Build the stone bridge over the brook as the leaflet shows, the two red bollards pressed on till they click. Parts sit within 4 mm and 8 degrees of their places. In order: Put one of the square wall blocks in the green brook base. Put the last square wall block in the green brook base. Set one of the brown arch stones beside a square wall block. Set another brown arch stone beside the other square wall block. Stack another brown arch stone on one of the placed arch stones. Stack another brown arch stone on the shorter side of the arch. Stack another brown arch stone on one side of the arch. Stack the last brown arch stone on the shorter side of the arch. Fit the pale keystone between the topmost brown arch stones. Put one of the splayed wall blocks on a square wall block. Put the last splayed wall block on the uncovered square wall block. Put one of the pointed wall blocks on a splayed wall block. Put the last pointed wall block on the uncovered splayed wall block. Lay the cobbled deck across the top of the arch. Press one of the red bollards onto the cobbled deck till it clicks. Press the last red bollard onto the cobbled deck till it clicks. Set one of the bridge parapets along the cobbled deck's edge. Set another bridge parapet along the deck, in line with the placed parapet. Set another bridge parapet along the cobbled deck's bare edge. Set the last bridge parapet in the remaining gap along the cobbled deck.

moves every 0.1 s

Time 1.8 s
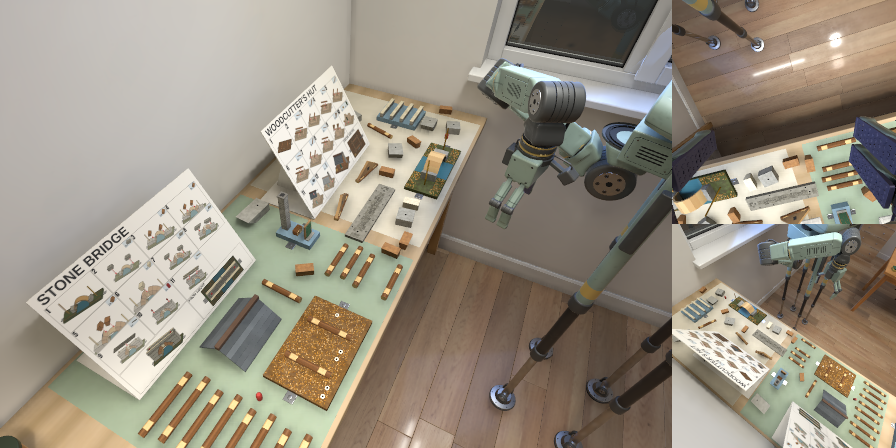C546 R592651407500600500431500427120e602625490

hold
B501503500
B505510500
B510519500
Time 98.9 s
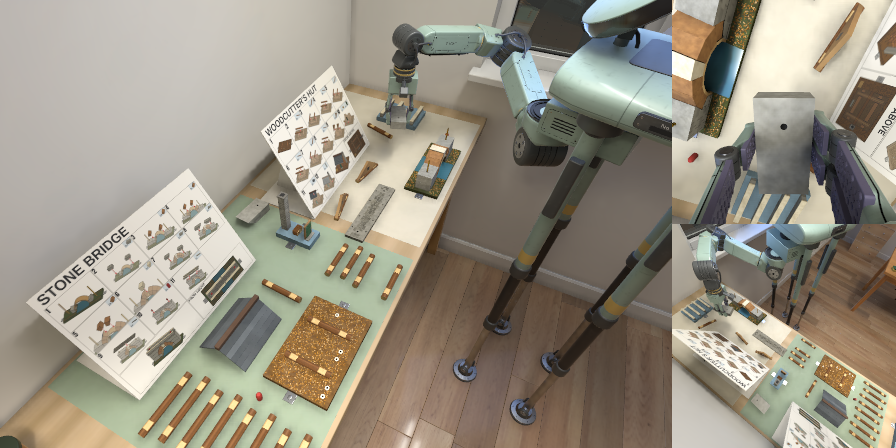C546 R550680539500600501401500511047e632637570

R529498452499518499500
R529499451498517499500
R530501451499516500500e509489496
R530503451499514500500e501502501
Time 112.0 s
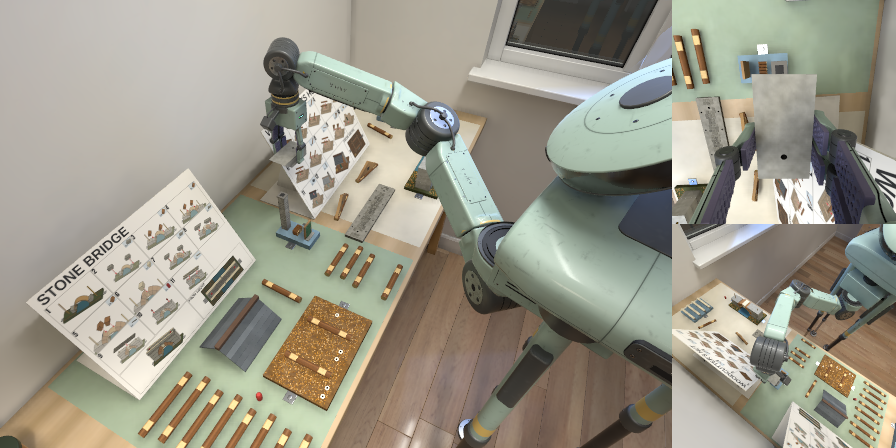C546 R472658466499600501413499550047e555631449

R552486522
R550489523
R551491524
R550494525500499499500
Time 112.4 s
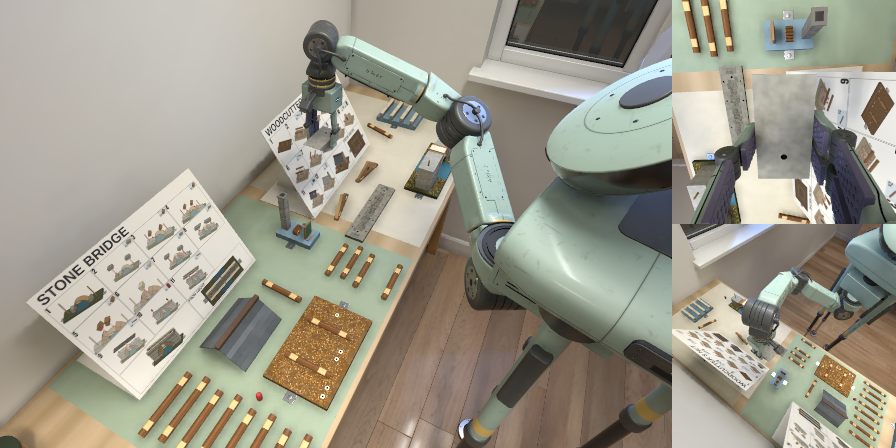C546 R493653475500600500413499550047e573629452

R550496526
R549498528
R549499529500499500500
R548501529
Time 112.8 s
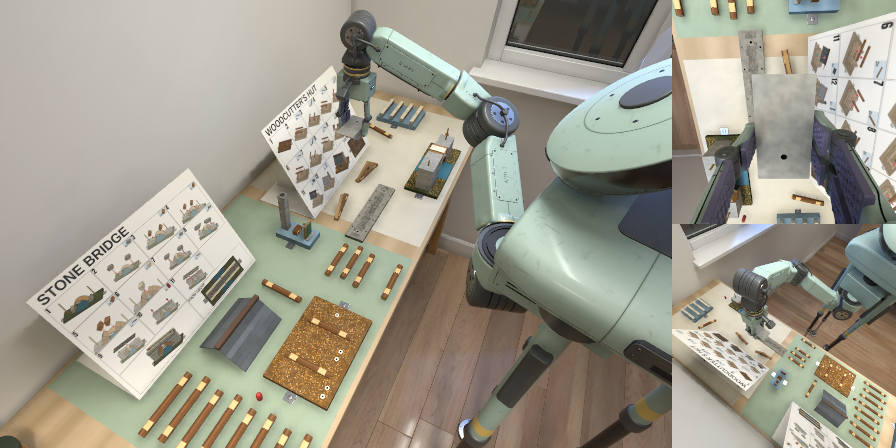C546 R514652486500600500412500548047e588630453

R548502529e531500496
R547503530e529496493
R546504530500499499500e524498494
R546507530e522503496
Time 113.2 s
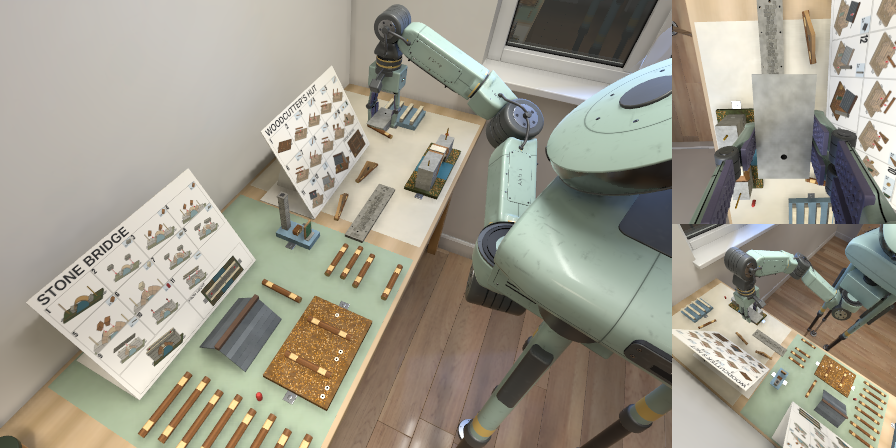C546 R533654498500600500412500547047e600630451

R546509531
R545510532
R544511532500499500500
R543514532
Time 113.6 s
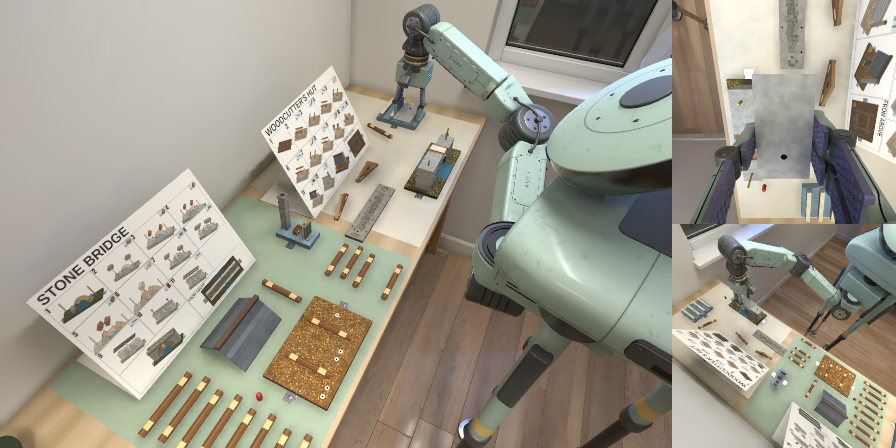C546 R552658511500600500411500547047e607633450

R543515532501499500500
R542517532
R542519533
R539522532
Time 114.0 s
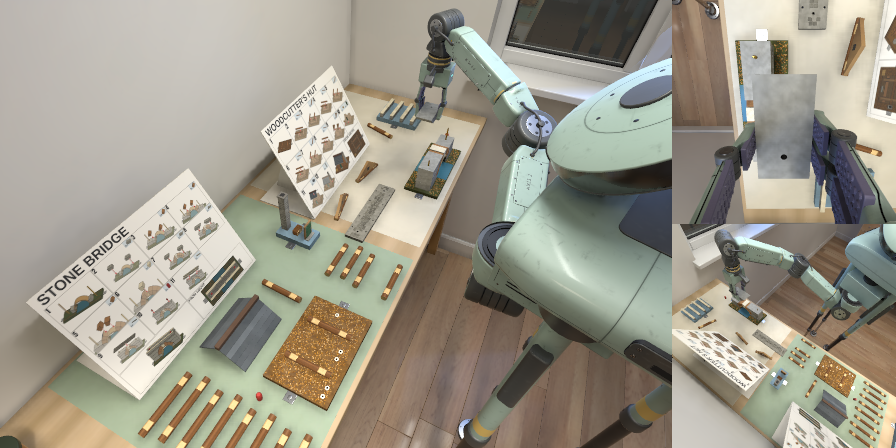C546 R570665525499600500411500546047e610637451

R538524531
R536527531501499499500
R532530529
R524532523
